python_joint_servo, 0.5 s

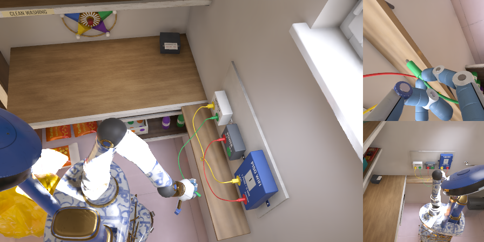R joints 53 11 -51 139 -93 -28 -42, 61 -417 931, 22 -53 -82, 76 62 -20, 13, tips 0 27 100, 8 1 140, -9 1 141. Torso joints 496. Base. Camera -361 -219 2236, 51 -9 -85, 2 -99 11
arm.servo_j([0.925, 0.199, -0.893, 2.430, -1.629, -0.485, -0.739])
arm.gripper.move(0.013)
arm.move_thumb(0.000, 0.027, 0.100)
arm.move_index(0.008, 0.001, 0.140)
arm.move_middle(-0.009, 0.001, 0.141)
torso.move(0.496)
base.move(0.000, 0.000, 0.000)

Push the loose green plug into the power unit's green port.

arm.servo_j([0.827, -0.056, -0.846, 2.359, -1.906, -0.487, -0.923])
arm.gripper.move(0.000)
arm.move_index(-0.003, 0.000, 0.135)
arm.move_middle(0.002, 0.000, 0.135)
